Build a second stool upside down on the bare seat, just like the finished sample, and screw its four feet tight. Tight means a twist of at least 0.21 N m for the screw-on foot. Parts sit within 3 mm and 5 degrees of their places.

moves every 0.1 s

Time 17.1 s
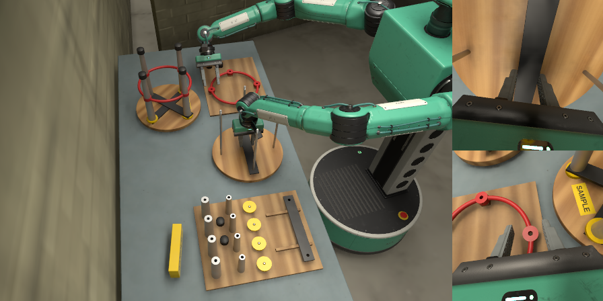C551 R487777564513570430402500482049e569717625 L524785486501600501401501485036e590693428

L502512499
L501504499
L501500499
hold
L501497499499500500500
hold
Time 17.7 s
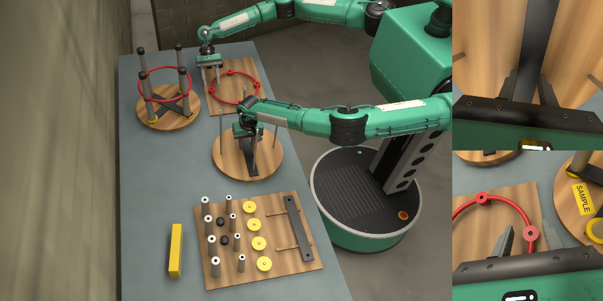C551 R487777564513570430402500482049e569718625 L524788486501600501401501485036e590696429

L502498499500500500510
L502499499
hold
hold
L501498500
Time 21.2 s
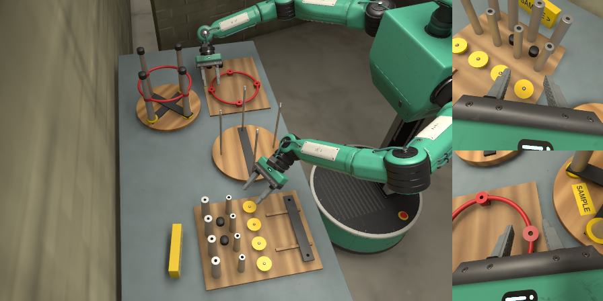C551 R487777564513570430402500482049e569718625 L522771417436564457445500583058e614685384

L500533500496509507500
L500520500498506505500e501524497
L501509500e501517498
L501502499
hold
hold
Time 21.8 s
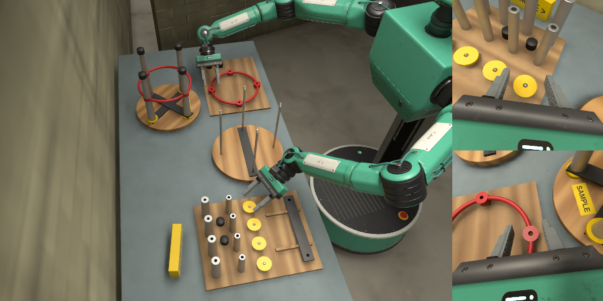C551 R487777564513570430402500482049e569718625 L522779417429558461451499587061e615696382

hold
hold
L501503500
L500508500
L500513500
L501515499
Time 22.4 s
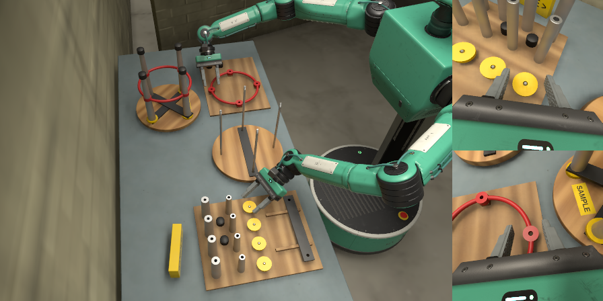C551 R487777564513570430402500482049e569718625 L522784418429559461451499587061e614699382

L502513499
L501508499
L501504500
hold
hold
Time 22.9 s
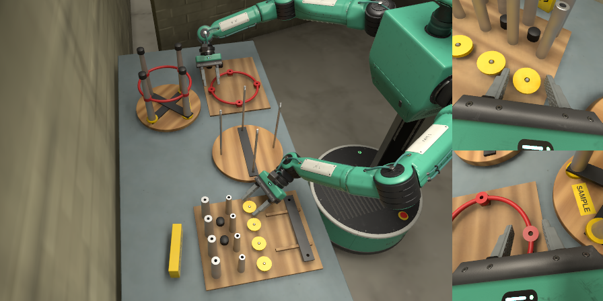C551 R487777564513570430402500482049e569718625 L522787418429558461451499587061e614702383

L501499500499500501460
L501499499499500501460
L502499499500500500460
L501499499501500500490
L501497500500500500490
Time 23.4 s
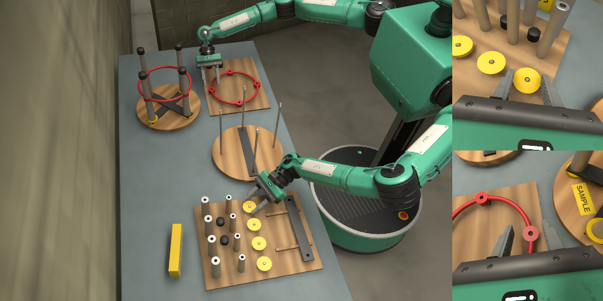C551 R487777564513570430402500482049e569718625 L522787417429558460451499587046e614702383

L501490500500500500490
L501480501500501500500
Re497501496 L501467503500502500500e504478496
L500456506500504500500e505472496
L499449511500505500500e506468497
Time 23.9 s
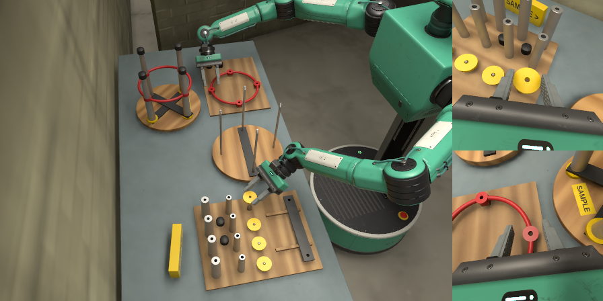C551 R487777564513570430402500482049e569717625 L521771420427558464455499589046e616693381

L499448515500505500500
L498448517500506500500
L498448518500506500500
L498449519500506500500
L498450521500506500500e504470506
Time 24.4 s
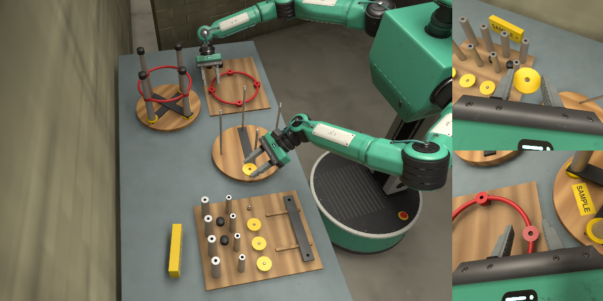C551 R487777564513570430402500482049e569717625 L520743430423558472465500594046e620676381

L498452525500507500500e501471510
L497455531501507500500e498475512
L496461537501507500500
L495468543500507500500
L495478548500507501500
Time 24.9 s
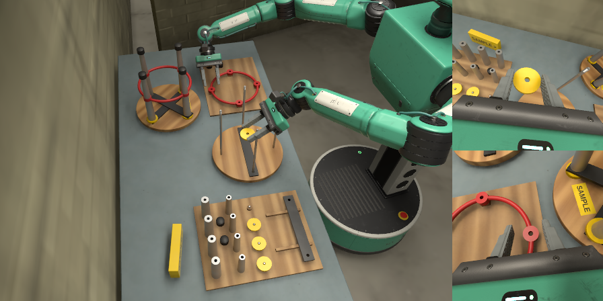C551 R487777564513570430402500482049e569717625 L518722450421558482478500598046e618662388

L495485551500507501500
L495492553500507500500e478495532
L495498553500506500500e477498534
L495501554500506501500e477502535
L495501554500506501500e478504535
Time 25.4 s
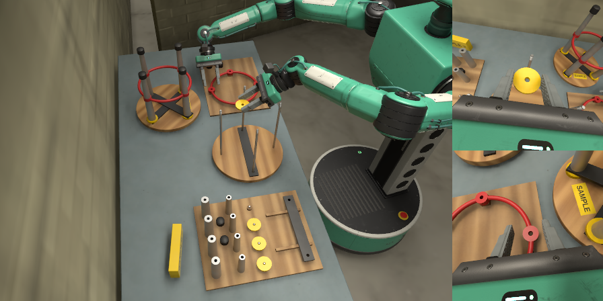C551 R487777564513570430402500482049e569717625 L515720480419558492490500599046e607660406

L495501552501506500500e480505535
L496502548501506500500
L498501537500505500500
L499500524500503500500
L500499511
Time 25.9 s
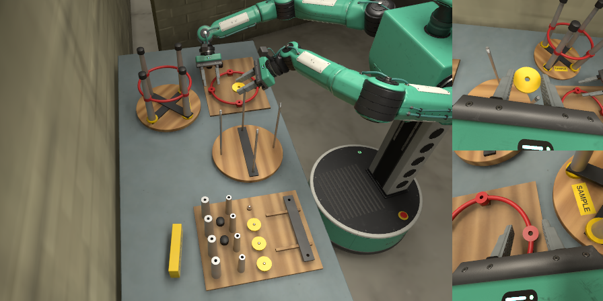C551 R487777564513570430402500482049e569717625 L513721501419558498498500600046e599662421

hold
hold
L507500505
L512501511
L515501513
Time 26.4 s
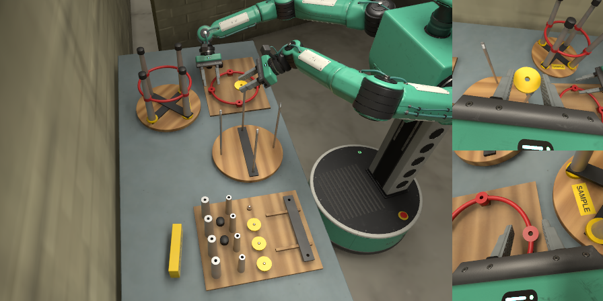C551 R487777564513570430402500482049e569717625 L516722504419558499498499600046e599662423

L514502512
L509505507
L504507502
L502509500
L501511500
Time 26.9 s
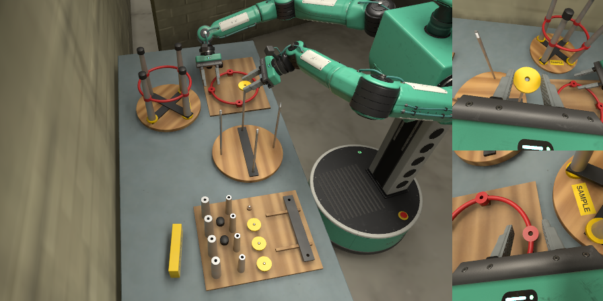C551 R487777564513570430402500482049e569717625 L519726507419558499498499600046e598663425

L501518499
L501526499
L501535499e492519505
L501543499
L502546500
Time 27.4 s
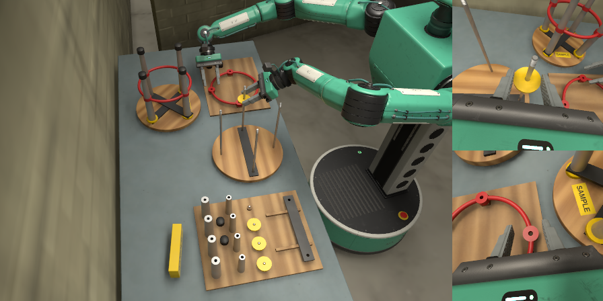C551 R487777564513570430402500482049e569717625 L519745507419558499498499600046e594672427

L502546499
L502546499
L502546499
L501546500
L501544500
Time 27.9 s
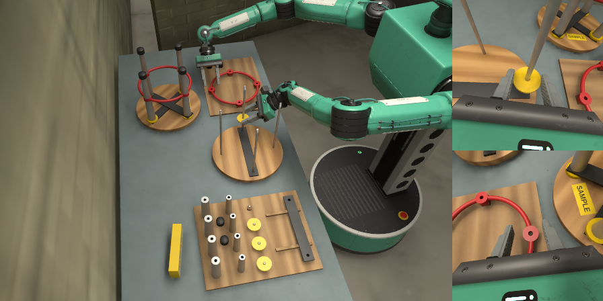C551 R487777564513570430402500482049e569717625 L519771507419558499498499600046e590690430

L502538499e497525508
L502530499e497520508
L502520500
L501513499
L501507499
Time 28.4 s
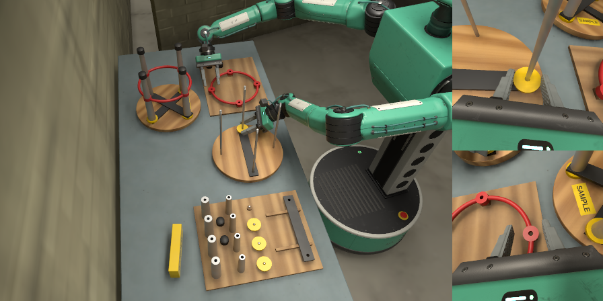C551 R487777564513570430402500482049e569717625 L520784507419558499498499600046e589700433

hold
hold
L502499500500500500512
hold
L501499499
hold
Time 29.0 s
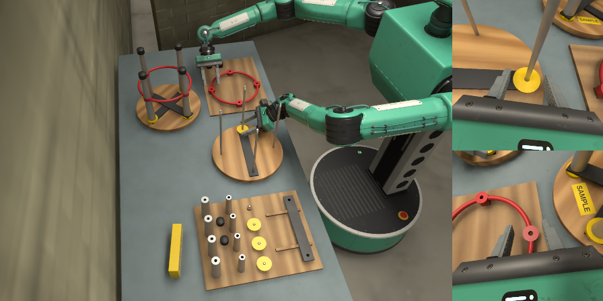C551 R487777564513570430402500482049e569717625 L520784507419558498498499600058e589701433

L501494499
L501487500
L501475500
L501462499
L501453499
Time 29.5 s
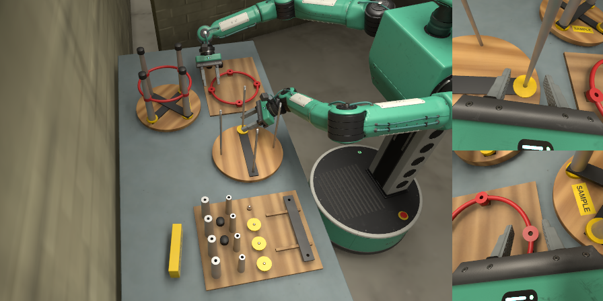C551 R487777564513570430402500482049e569717625 L520774507419558498498499600058e590694431

L501449500
L501448500e506465495
L500448499e507465496
L501448500e508467496
L501448500
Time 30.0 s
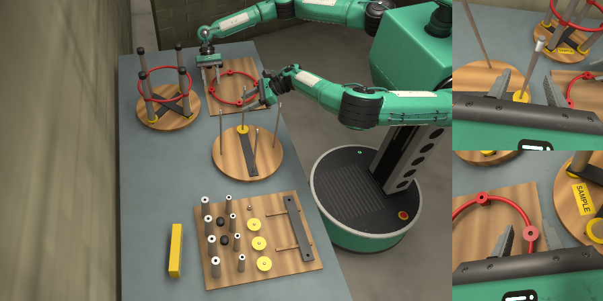C551 R487777564513570430402500482049e569717625 L520746507419558499498499600058e593674427

L501448499
L501450498
L502455491
L502463479500499499500
L503474465
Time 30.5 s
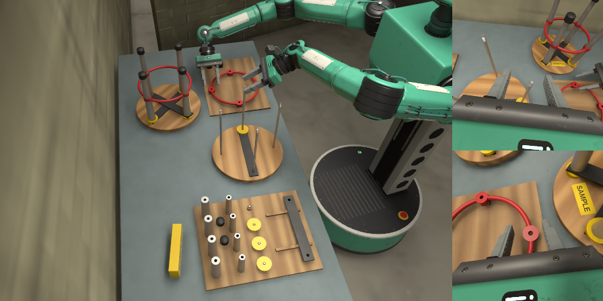C551 R487777564513570430402500482049e569717625 L520721502419559498497500600058e600660421

L504484455500499499500e519491466
L504493449500499498500e520495464
L504496449500498498500e520499463
L505499448500498498500e520502465
L505500448500498498500
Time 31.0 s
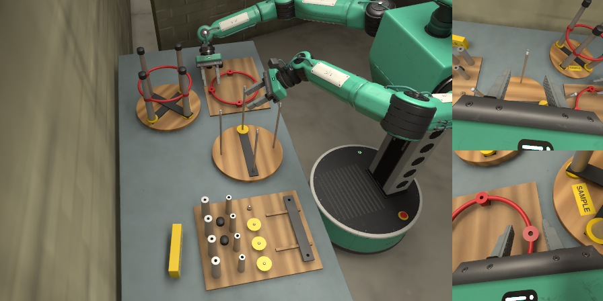C551 R487777564513570430402500482049e569717625 L521717476421561496495500600058e611657401

L505501448
L505503448500499498500
L505509448500498498500
L504514451501498498500
L504521454501498498500e517513478
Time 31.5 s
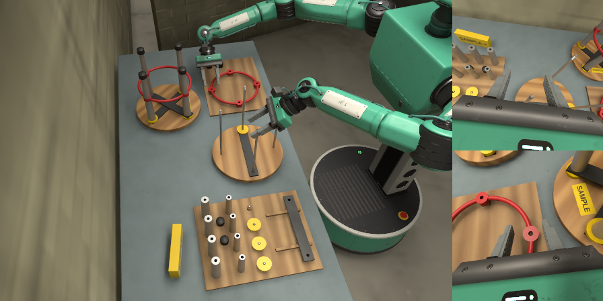C551 R487777564513570430402500482049e569717625 L522721448423564494492499600058e624662383

L504527456500498498500
L505532460500498498500
L504536464500498498500
L504539466
L503540468500499499500
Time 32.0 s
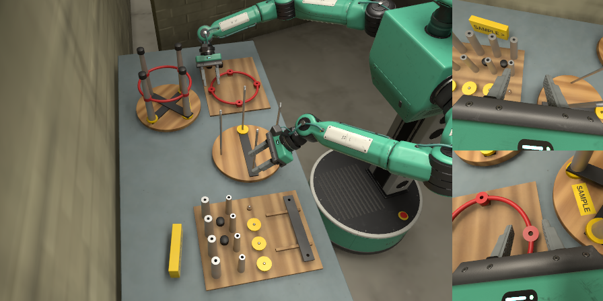C551 R487777564513570430402500482049e569717625 L523739427426566492489500599058e631672373

L504541468501498498500
L504540469501498498500
L504540469500499498503
L504541470500499498500e502519495
L503541471500498499500
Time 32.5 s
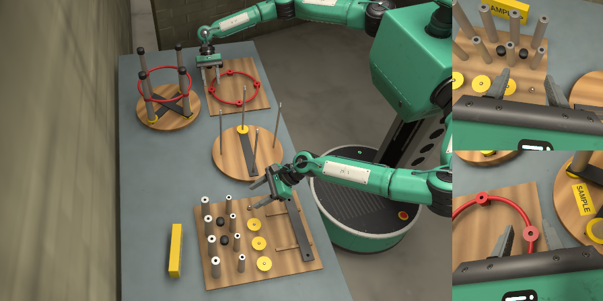C551 R487777564513570430402500482049e569717625 L524762410429569491486499599061e634684367

L503540474500498499500
L503534481
L502525488500499499500
L502514495
L501504499
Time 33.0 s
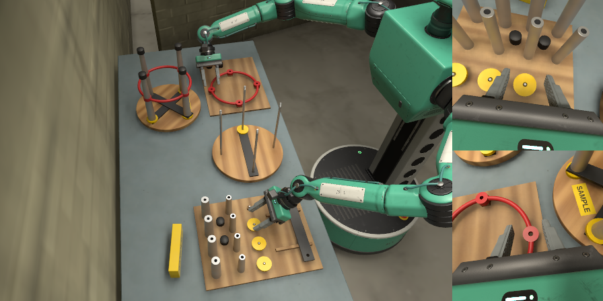C551 R487777564513570430402500482049e569717625 L524779401430571489484499599061e634693367

hold
hold
L502504500
L502508500
L501513500
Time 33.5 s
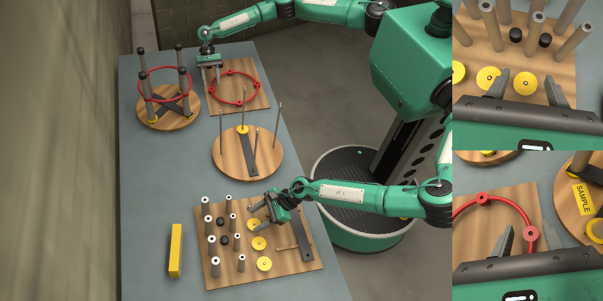C551 R487777564513570430402500482049e569717625 L524781401430571489484499599061e633695367

L500515500
L501513500
L501508500
L502504500
hold
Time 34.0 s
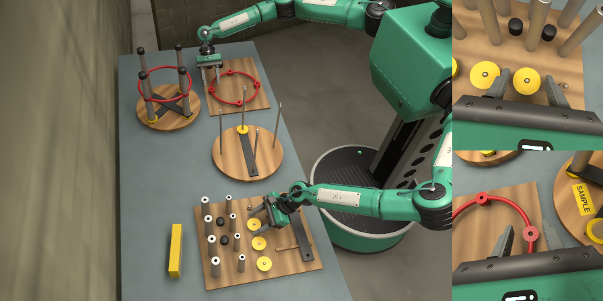C551 R487777564513570430402500482049e569717625 L524787401430571489484499599061e632699367

L501499500
L501499500500500500460
L501499500500500500460
L501499500500500500460
L501499500500500500490
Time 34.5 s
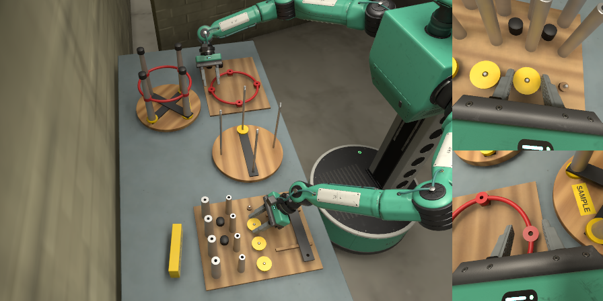C551 R487777564513570430402500482049e569717625 L524787401430571489484499599047e632699367

L501498500500500500490
L501492500500500500490
L501483501
L500472504501501500500
L498464508500502500500
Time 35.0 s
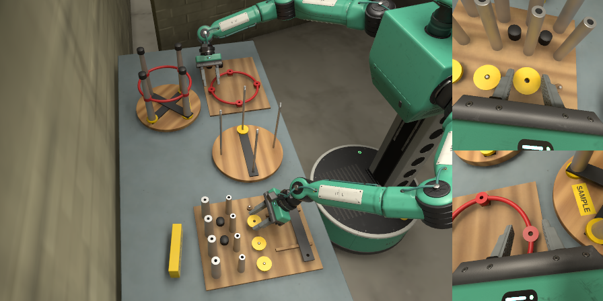C551 R487777564513570430402500482049e569717625 L524780402430571490484499599047e633695367

L495460517500503500500
L492459526500504500500
L490460531500504500500e488473512
L490461532500504500500e485474515
L490462534500504500500e485476516
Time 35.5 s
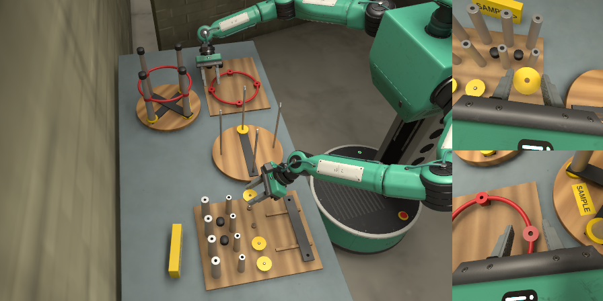C551 R487777564513570430402500482049e569717625 L520759415430571494491499600047e629680371

L490462534500504500500
L490462534500504500500
L490463534500504500500
L490463534501504500500
L490463533501504501500
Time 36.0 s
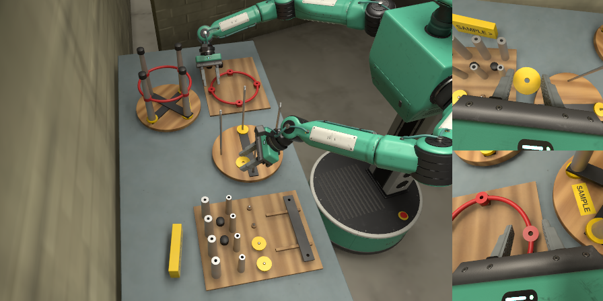C551 R487777564513570430402500482049e569717625 L514739435430571500499499600047e623668380

L490463533500504501500
L490465535500504500500e486481524
L489467538500504500500
L488472540500504500500
L488483541500504500500
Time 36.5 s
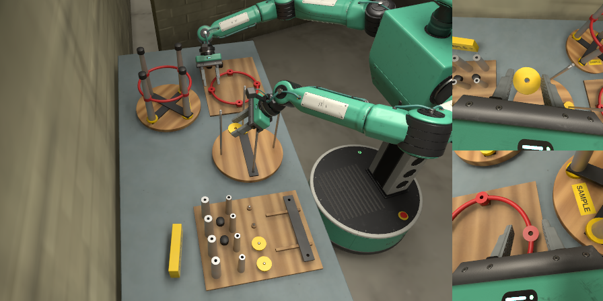C551 R487777564513570430402500482049e569717625 L508721455430571505506499600047e616659393

L488493540500505501500
L492502530e483503521
L496505518501502501500e489503514
L499503508e494504507
Le496504503
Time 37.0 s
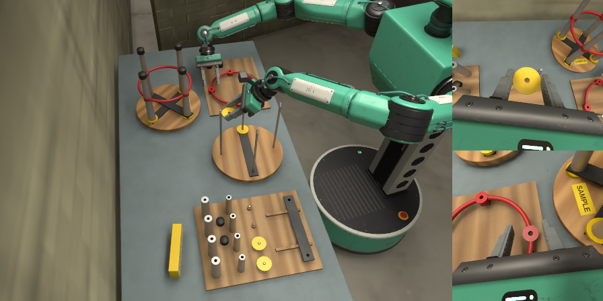C551 R487777564513570430402500482049e569717625 L504722469430571509512499599047e609660402

hold
hold
L496500505500500499500
L490500511
L486501516
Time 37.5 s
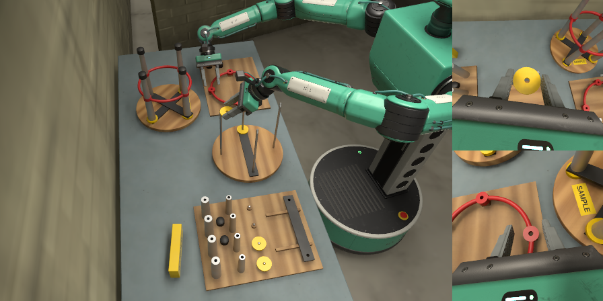C551 R487777564513570430402500482049e569717625 L501722472431571509512499599047e607660405

L486502516
L491504510500500500500
L498506504
L501508500
L502510499
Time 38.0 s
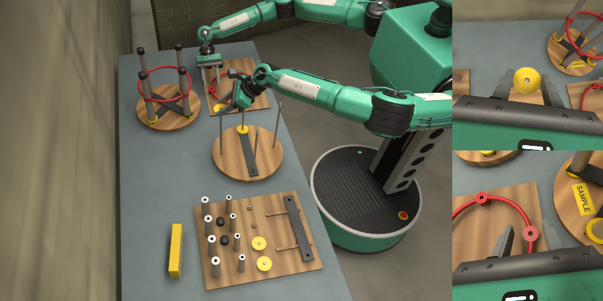C551 R487777564513570430402500482049e569717625 L497725477431572509512499599047e603664410

L501516499
L501525500e494511504
L501535499
L502543499
L502548499
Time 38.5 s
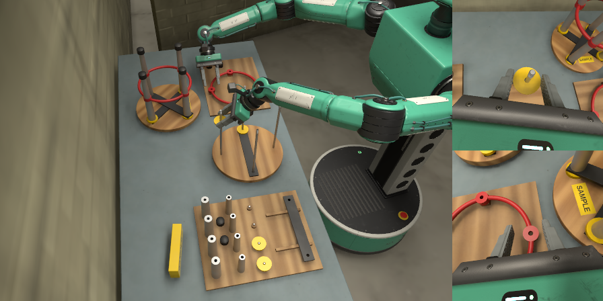C551 R487777564513570430402500482049e569717625 L497742477431572509512499599047e600671411

L502548500
L502548500
L502548500e491531507
L502548499e492530508
L501545499
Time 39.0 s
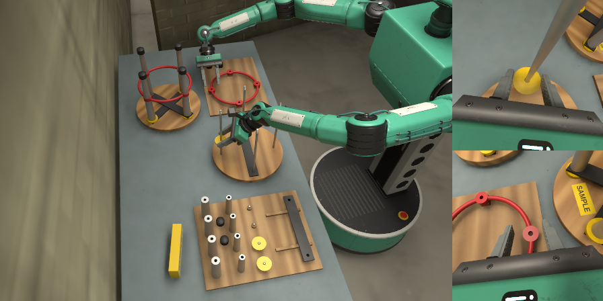C551 R487777564513570430402500482049e569717625 L497769477431572509512499599047e595687413

L502540500
L502533500
L502523499
L501514499
L501506499
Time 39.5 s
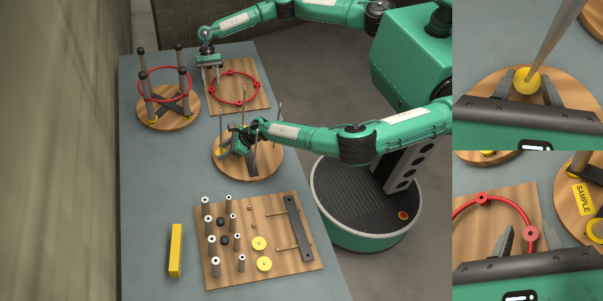C551 R487777564513570430402500482049e569717625 L497785477431572509512498599047e594700415

hold
hold
L502499500500500500511
hold
hold
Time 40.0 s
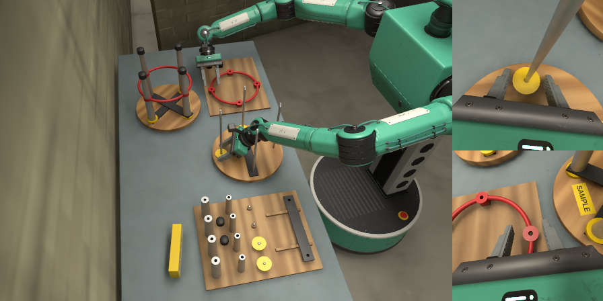C551 R487777564513570430402500482049e569717625 L497786477431572509512498599058e594700415

hold
L501498499
L501490499
L501479499
L501465500
L501455500
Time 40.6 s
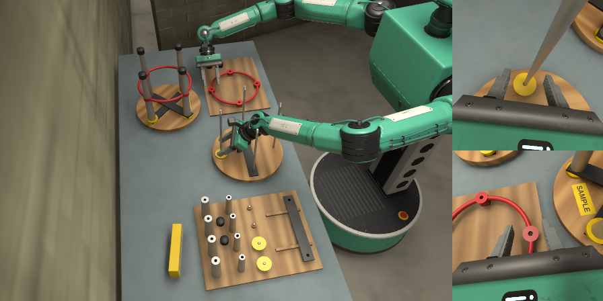C551 R487777564513570430402500482049e569717625 L497775477431571509512499599058e595694414

L501448499
L502446499
L502445500e506465500
L501445500
L501445500
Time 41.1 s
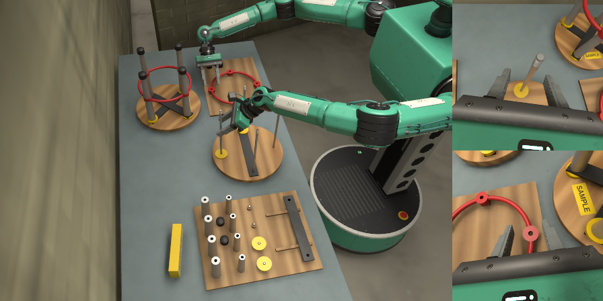C551 R487777564513570430402500482049e569717625 L497746477431572509512499599058e599675411

L501446499
L502447497e509476499
L503451492500499500500e510477498
L508460480500498500500
L513472466500497500500
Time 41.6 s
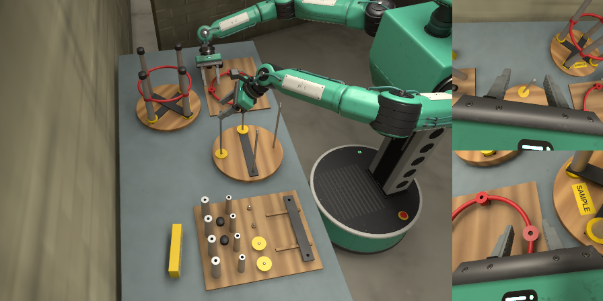C551 R487777564513570430402500482049e569717625 L499721471431572507510499600058e605661408

L516485455500496500500
L518495450500496500500e522498469
L519505449500496500500e523500470
L519512450500495500500e521505471
L518519452500495500500e519509473
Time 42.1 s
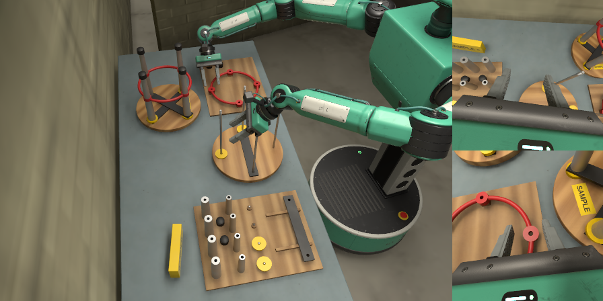C551 R487777564513570430402500482049e569717625 L507722444430571502501499600058e618659390

L517525454500495500500
L516529457500495500500
L515532459500495500500
L515535460500495500500
L515535461500495500500
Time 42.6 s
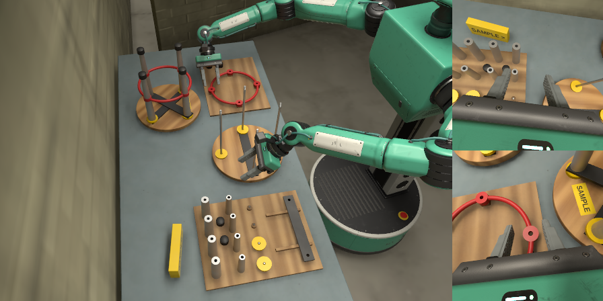C551 R487777564513570430402500482049e569717625 L515740421430571495492499600058e627668377

L515535461500495500500e512519484
L515535461499496500500e511519486
L515535461499496501500e512521486
L515536461500495501503e514528484
L515536462500495500500e514530485
